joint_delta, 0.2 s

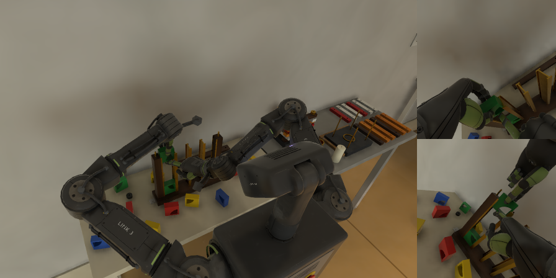R joints 113 17 -111 123 44 -66 102, 438 46 920, 24 10 -97, 89 37 26, 0, tips 28 84 87, 26 142 98, 6 40 64, -10 38 59, -21 38 54. L joints 111 34 -91 103 75 -82 71, 518 89 1028, 1 -3 -100, -100 2 -1, 20, tips 15 -30 124, 24 -65 125, 7 -65 125, -10 -43 56, -22 -42 51. Torso joints 324. Base. Camera -190 346 1736, 64 -40 -66, -49 -87 5

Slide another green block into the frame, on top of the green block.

R500501501500499499502500t500499501i499506493m500499501r500500501l500500500 L499500500500500500500508t500505500i500495500m500495500r500500500l500500500 B500500500
